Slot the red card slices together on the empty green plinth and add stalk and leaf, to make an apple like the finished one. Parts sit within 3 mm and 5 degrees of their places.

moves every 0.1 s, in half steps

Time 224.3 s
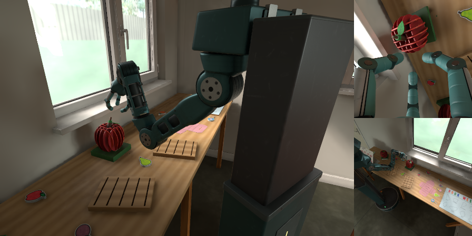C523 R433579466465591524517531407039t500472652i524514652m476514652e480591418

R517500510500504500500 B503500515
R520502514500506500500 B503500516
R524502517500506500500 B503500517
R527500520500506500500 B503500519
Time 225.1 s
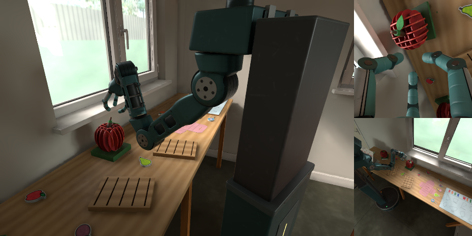C523 R431579463465591523519531407039t500472652i524514652m476514652e477592418

R535500527502508500500 B504500524
R537500528502510500500 B504500524
R539500528500510500500 B504500525
R540500530500510500500 B504500525
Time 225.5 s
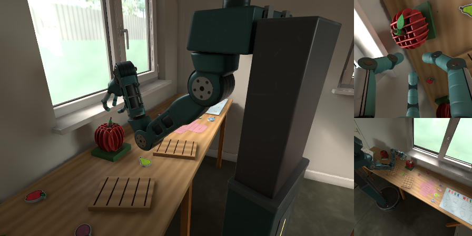C523 R430579463465591523519532407039t500472652i524514652m476514652e476593418

R540500530500510500500 B503500525
R538500530500510500500 B504500525
R538500530500510500500 B504500524
R537500528500510500500 B504500524
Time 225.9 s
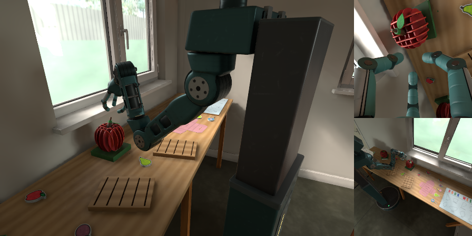C523 R430579463464590524519532407039t500472652i524514652m476514652e474593418

R538500530500510498500 B503500522
R537500528500510500500 B503500522
R535500527500508500500 B503500520
R533500525500508500500 B503500519
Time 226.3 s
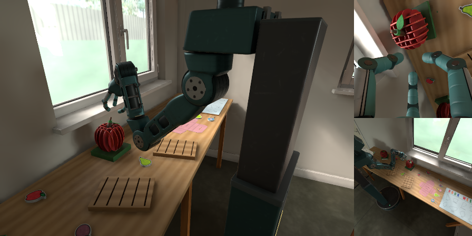C523 R431579464465591523519531407039t500472652i524514652m476514652e474594419

R531500526500508500500 B503500517
R528500524500508500500 B502500516
R528500522500508500500 B502500514
R525498519500506500500 B502500512
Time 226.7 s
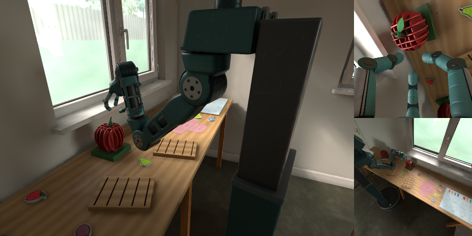C523 R432579465465590524518531407039t500472652i524514652m476514652e473594420

R522500517500506500500 B502500510
R518500516 B501500508
R516500515500504500500 B501500506
R510500510500504500500 B500500504
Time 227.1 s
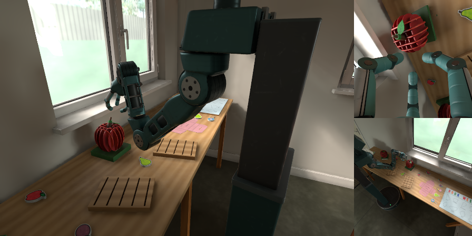C523 R433579466465590524517531407039t500472652i524514652m476514652e474594421

R508500508
R508500506501502498500
R505500505
R503500503500502500500
